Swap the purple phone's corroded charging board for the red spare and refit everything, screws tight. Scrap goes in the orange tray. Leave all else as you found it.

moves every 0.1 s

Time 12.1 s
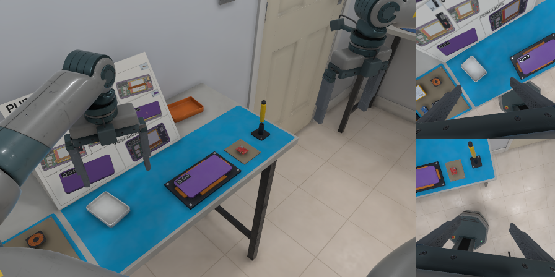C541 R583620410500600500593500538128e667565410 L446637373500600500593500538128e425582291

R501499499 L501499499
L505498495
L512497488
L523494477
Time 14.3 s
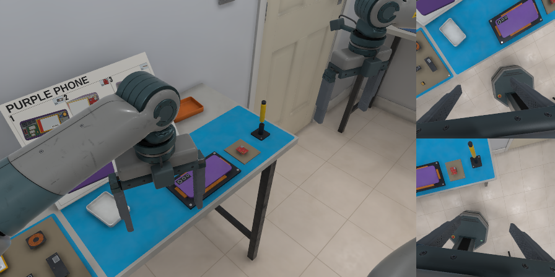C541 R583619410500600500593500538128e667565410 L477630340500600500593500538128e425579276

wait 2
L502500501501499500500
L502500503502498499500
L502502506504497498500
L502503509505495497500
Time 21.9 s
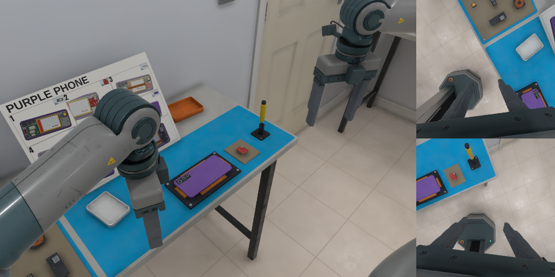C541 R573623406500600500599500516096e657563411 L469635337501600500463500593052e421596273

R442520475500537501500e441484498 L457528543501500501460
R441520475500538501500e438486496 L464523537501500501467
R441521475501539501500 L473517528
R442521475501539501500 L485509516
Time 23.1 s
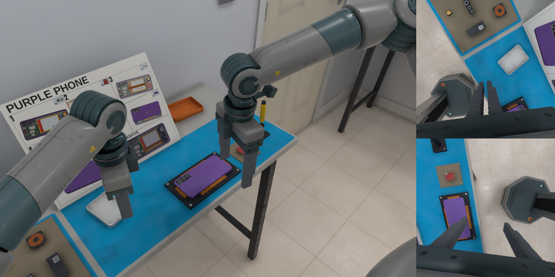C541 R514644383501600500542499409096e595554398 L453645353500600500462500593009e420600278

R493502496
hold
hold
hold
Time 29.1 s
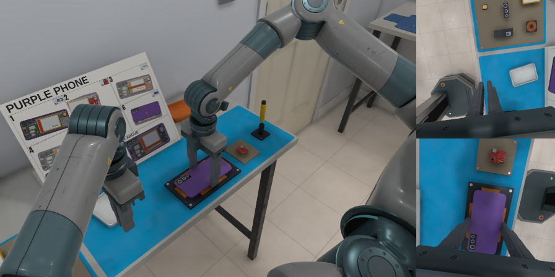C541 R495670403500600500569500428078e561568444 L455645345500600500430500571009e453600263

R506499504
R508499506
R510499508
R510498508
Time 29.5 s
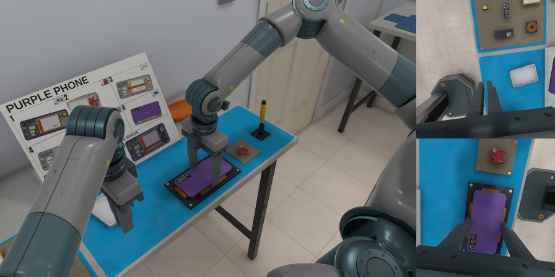C541 R495670403499600499569500428078e563568445 L454646344500600500430500571009e453600263

R509497507
R507497505
R505498503
R502500501
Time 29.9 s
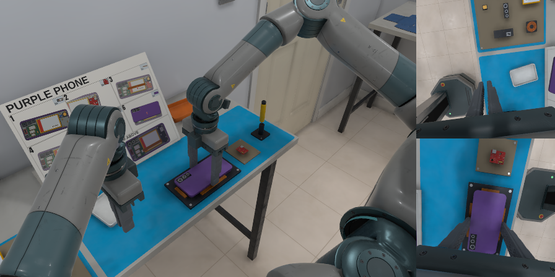C541 R495669403498600499569500428078e563567446 L455645345500600500430500571009e453600263

R501501499
R501501499
hold
R501499500
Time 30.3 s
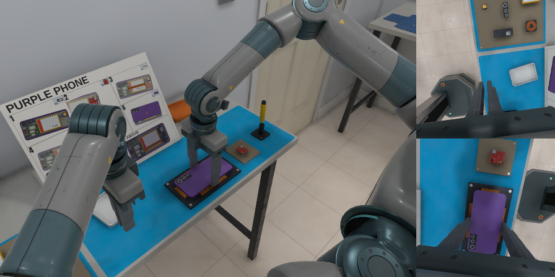C541 R495670403500600500569500428078e562568444 L455645345500600500430500571009e453600263

hold
hold
hold
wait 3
R501488501
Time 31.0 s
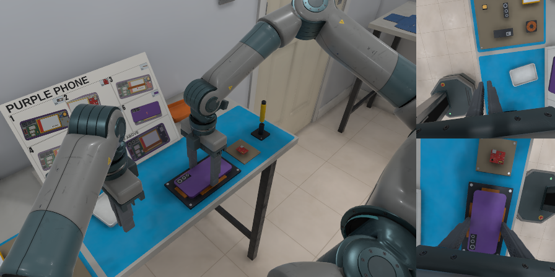C541 R495670403500600500569500428078e562568444 L455645345500600500430500571009e453600263

R503479505
R509474523
R516478543
R521482559e535495534
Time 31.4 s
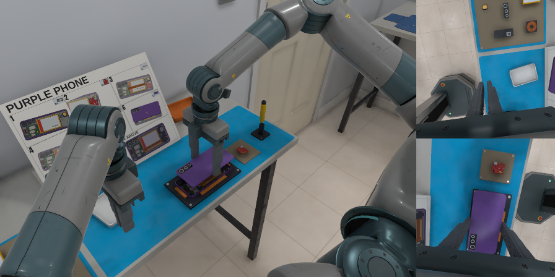C541 R497662409500600500569500428078e567565448 L455645344500600500430500571009e453600263

R524485566e538497536
R524488568e538500534
R523491568e537505533
R522497569e535510531
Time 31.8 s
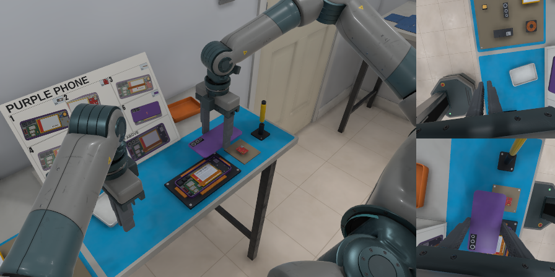C541 R505658432500600500569500428078e582564461 L455645345500600500430500571009e453600263

R521502570e532513529
R519509569e528517526
R517514565e523519523
R513522551
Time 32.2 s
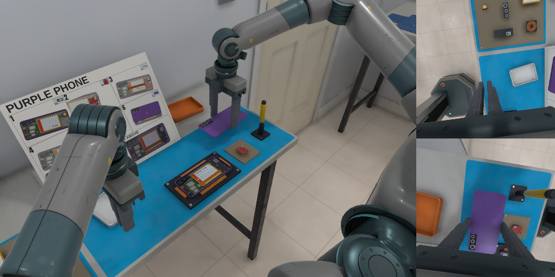C541 R512661456500600499569500428078e593569471 L455645345500600500430500571009e453600263

R509528534
R505528517
R502524507
R501518502
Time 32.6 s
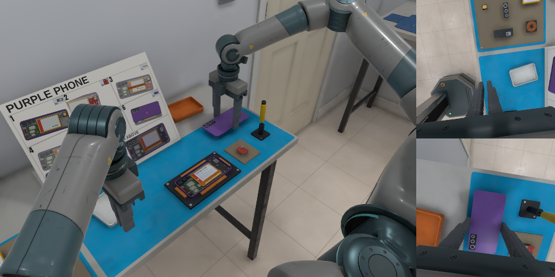C541 R514670465500600500569500428078e594575474 L455645345500600500430500571009e453600263

R501513500
R501507499
hold
hold
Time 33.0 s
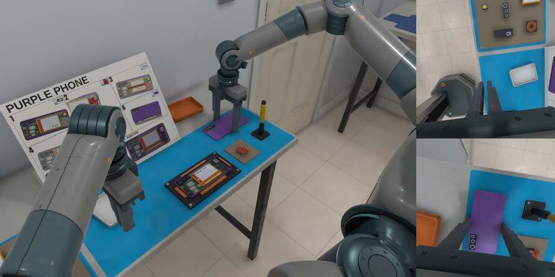C541 R514674465500600500569500428078e594577475 L455645345500600500430500571009e453600263

R502500500
hold
R502500500500500500515
hold
hold
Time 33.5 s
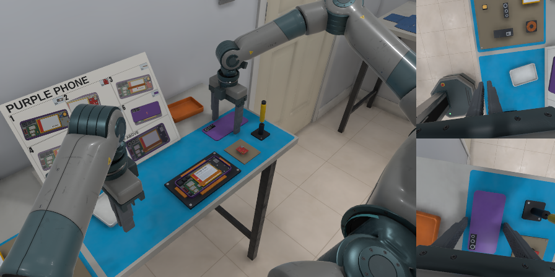C541 R514674465500600500569500428093e594577475 L455645345500600500430500571009e453600263

hold
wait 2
R501490500
R501477500
R501457500e505480494
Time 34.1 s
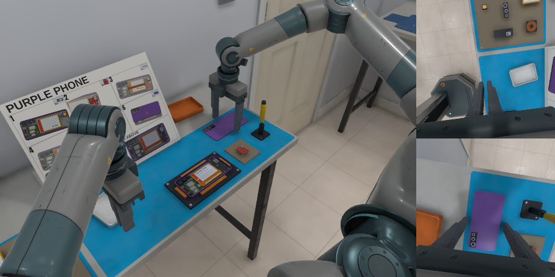C541 R514669465500600500569500428093e594576475 L455645345500600500430500571009e453600263

R502443500500499500467e508473492
R507437499500496500500e512471492
R512439498500489500500e516475495
R520450497500473500500e521483500
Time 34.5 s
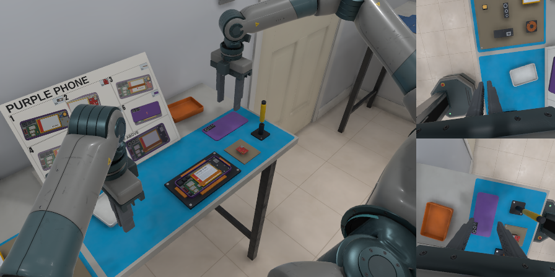C541 R516649465500600500575500433060e599566472 L455645345500600500430500571009e453600263

R526462496500458500500e525491506
R532471495500447500500e528498510
R535475495500444499500e530501511
R537477494500443499500e530503511
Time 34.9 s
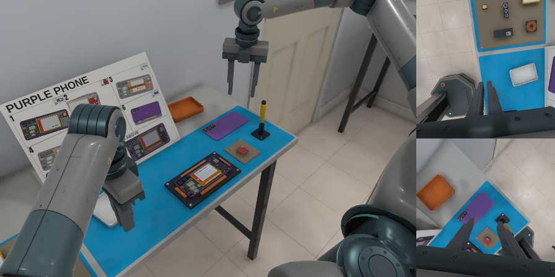C541 R527638463499600501599501489060e610563475 L455645345500600500430500571009e453600263

R536479493500443499484e529504510
R532485489500442499500e524507510
R529492486499442499500e519510509
R525499482499443499500e514512509
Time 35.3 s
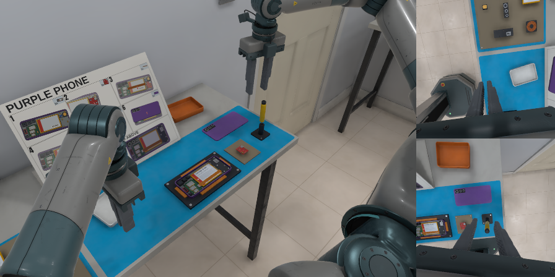C541 R537634459500600500583500556044e620565478 L455645345500600500430500571009e453600263

R522502482500446499500e510513508
R517503484500455500500e506511506
R513503488500467500500
R508501493499481500500
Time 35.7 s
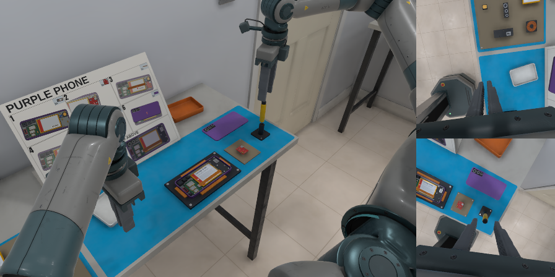C541 R543635454499600500544500590044e624569481 L455645345500600500430500571009e453600263

hold
hold
hold
hold
R500510500500500498500
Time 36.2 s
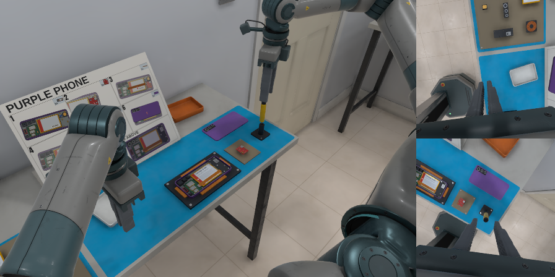C541 R543635454500600500540501591044e624569481 L455645345500600500430500571009e453600263

R499521501500500497500
R499537501
R500546500e491522507
R502548500e494522507
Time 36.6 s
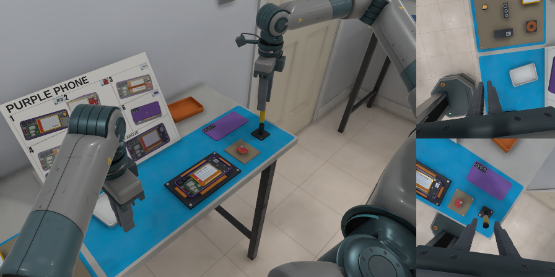C541 R542646454503600499541499591044e621574483 L455645345500600500430500571009e453600263

R503543499500500500500
R503534500
R503525499
R501514500
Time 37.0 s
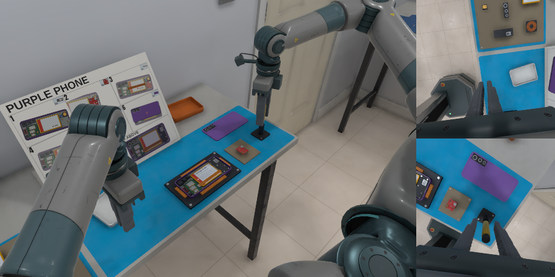C541 R543659454503600499541499591044e620581484 L455645345500600500430500571009e453600263

hold
hold
hold
R502499500500500500460
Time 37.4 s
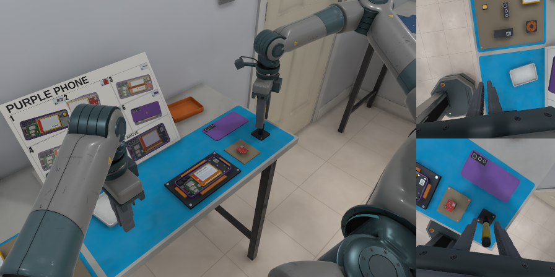C541 R543661454503600499541499591044e620582485 L455645345500600500430500571009e453600263

R502499500500500500460
R501499500500500500464
hold
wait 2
R501492500
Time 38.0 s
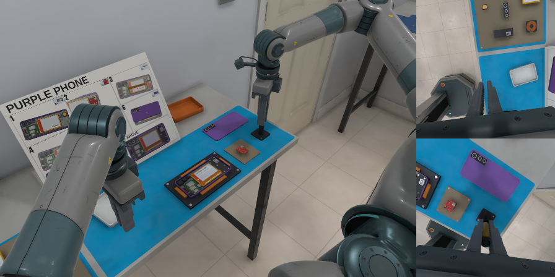C541 R543661454503600499541499591014e619582485 L455645345500600500430500571009e453600263

R501484500
R500474500
R500469499e502484495
R500470499
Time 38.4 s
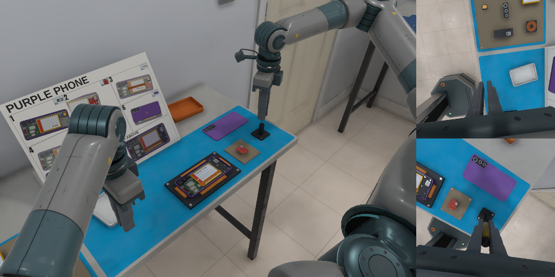C541 R543653454503600500541499591014e620578484 L455645345500600500430500571009e453600263

R501474499
R501484500
hold
hold
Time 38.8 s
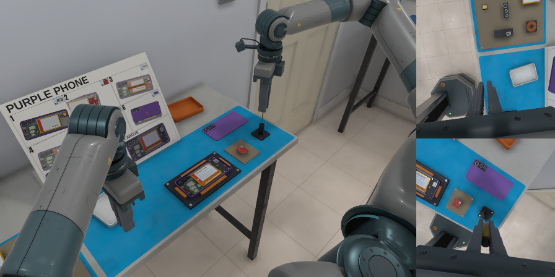C541 R543647454503600499541499591014e621575483 L455645345500600500430500571009e453600263

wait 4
R502500500
hold
hold
hold
R500499499501523502500
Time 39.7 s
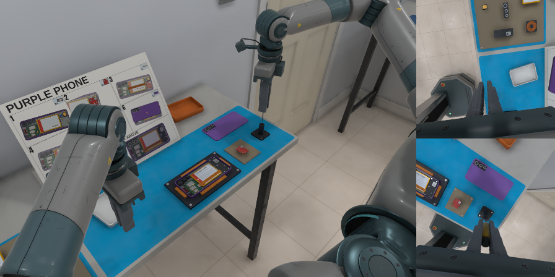C541 R543647454503600499541499591014e621575483 L455645345500600500430500571009e453600263

R499498497501546503500e503490497
R496498494501563503500
R492498491501567502500e492481491
R488499488500567501500e484481488
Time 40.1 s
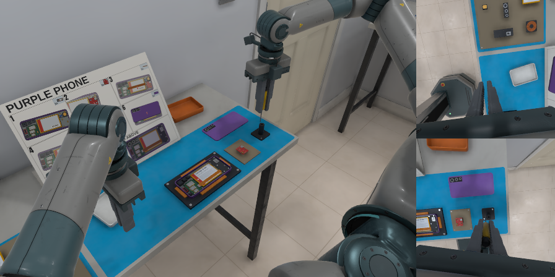C541 R541647452500600500591500540014e621570481 L455645345500600500430500571009e453600263

R484499486500567500500e479479486
R482500483500568500500e476480484
R480500481500568501500e473479482
R478501479500568501500e471479480
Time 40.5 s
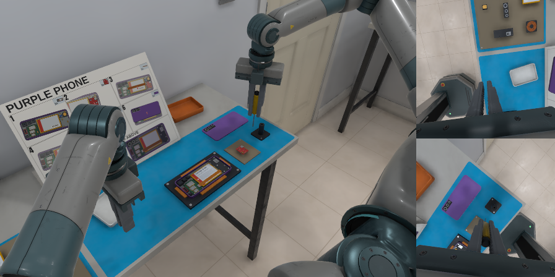C541 R534647446500600500592500461014e613563475 L455645345500600500430500571009e453600263

R476501478500568501500e469479477
R475502478500568501500e467479474
R474502477500568500500e466479471
R473502477500568501500e466479469
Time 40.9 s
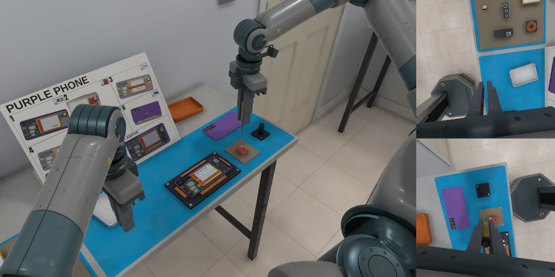C541 R524648438501600500534500406014e602555467 L455645345500600500430500571009e453600263

R473503476500568501500e465480466
R474503477500568501500e466480464
R475504477500568501500e466481461
R476504479500568500500e468482460
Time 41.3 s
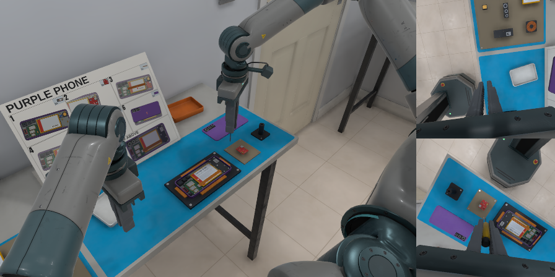C541 R515650430500600500453500412014e590547454 L455645345500600500430500571009e453600263

R477505479500568500500
R479505481500567500500
R482506483501567501500
R485507486501568501500
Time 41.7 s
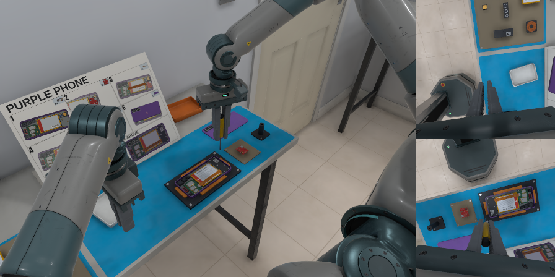C541 R507652424500600500404500474014e580541439 L455645345500600500430500571009e453600263

R487507489500568500500
R491507492500568500500
R494507495500564500500
R497505497501545500500
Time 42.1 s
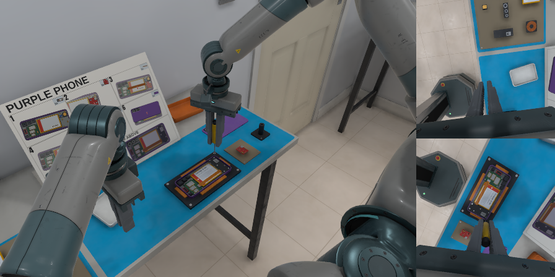C541 R503655421500600500414500551014e573537425 L455645345500600500430500571009e453600263

hold
hold
hold
hold
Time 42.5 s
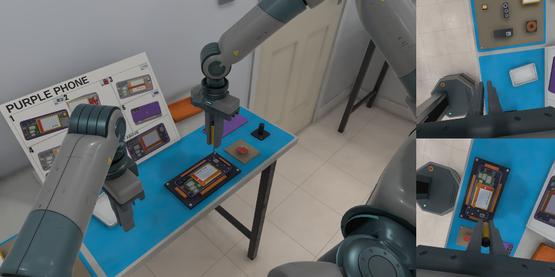C541 R503656421500600500420500560014e571537421 L455645345500600500430500571009e453600263

R502502501500501501500
R503504501
R503508501e497508509
R502509500500496500500e497513517
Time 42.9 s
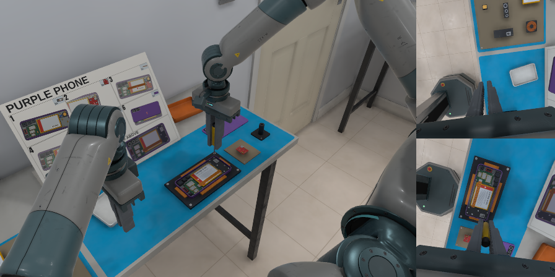C541 R503657421500600500421500561014e571537422 L455645345500600500430500571009e453600263

R502507499499476499500e502525543
R502506500499453500500e506537563
R502506500499436500500e507542566
R501506501498429500500e506540555
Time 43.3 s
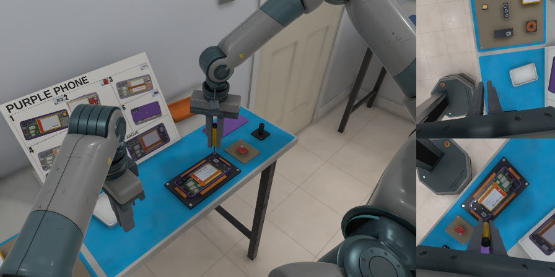C541 R503657421500600502401500511014e574545438 L455645345500600500430500571009e453600263

R501506500498426500500e503537542
R501506500498426500500e501534533
R501506500499425500500
R501506500499425500500
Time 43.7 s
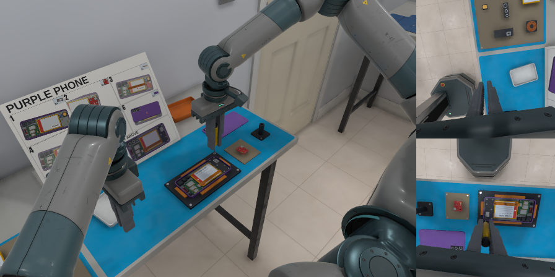C541 R503657421500600501429501429014e576555450 L455645345500600500430500571009e453600263

R502506500499425500500
R502506500499426500500
R502506500499426500500e499529519
R502506500499425499500e498528516
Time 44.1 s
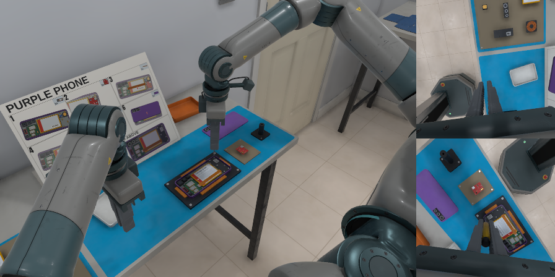C541 R503657421499600501510501401014e576564457 L455645345500600500430500571009e453600263

R502506500499425499500e497527514
R502506500499425499500e497528513
R502506500499426500500e498526512
R502506500500428500500
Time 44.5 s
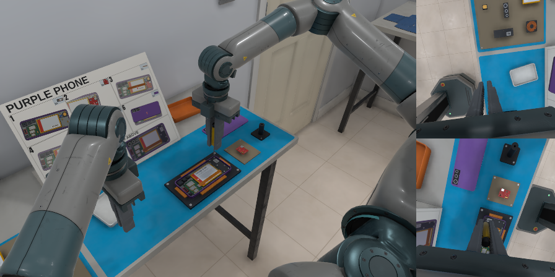C541 R503657421499600500584501446014e576571461 L455645345500600500430500571009e453600263

R502506500500429500500
R502506500500429499500
R502506500500429499500e495523506
R502506500500429499500e496521505
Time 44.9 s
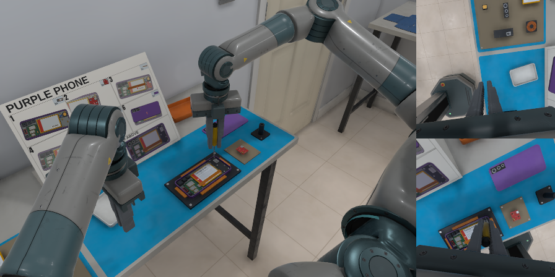C541 R503657421499600500596501527014e576578464 L455645345500600500430500571009e453600263

R502506500500429499500e497519505
R502506501500429499500e497520505
R502506501500429499500e496519504
R502506501500429500500e497519504
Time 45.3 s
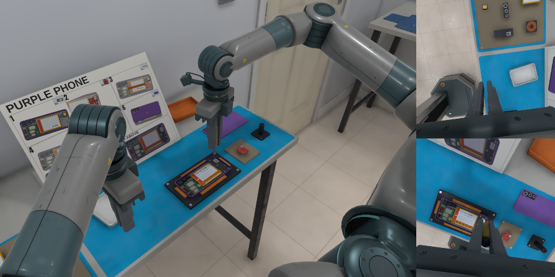C541 R503657421500600500543500590014e575583466 L455645345500600500430500571009e453600263

R502506501500439500500e497516503
R501506501500461500500
hold
hold
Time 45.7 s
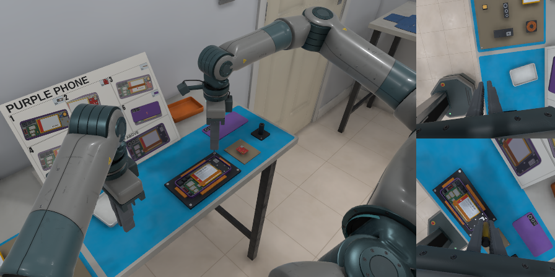C541 R503657421500600499500501600014e575586467 L455645345500600500430500571009e453600263

hold
hold
R502503500500502500500
R502500500500503500500
R502499500500504500500
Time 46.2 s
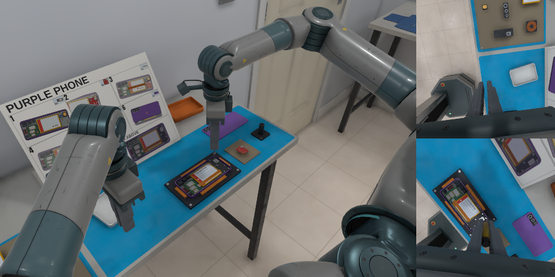C541 R503657421500600499501501600014e575586466 L455645345500600500430500571009e453600263

R502498500500505500500
R502498500501506500500
R501498500501506500500
R501497500500504500500
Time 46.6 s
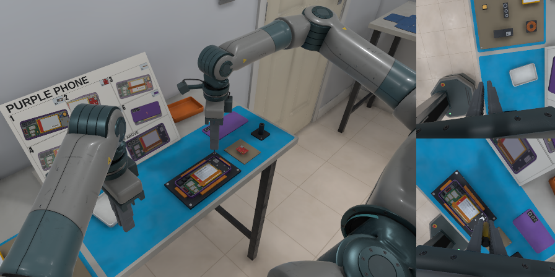C541 R503657421500600500508500600014e575586466 L455645345500600500430500571009e453600263

R501496500
hold
hold
hold
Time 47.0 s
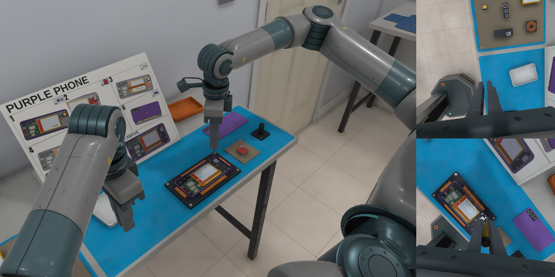C541 R503656421500600500510500600014e575585466 L455645345500600500430500571009e453600263

R501499500500525500500
R501499500500549500500
R501499501500567500500e500486495
R502499501500571500500
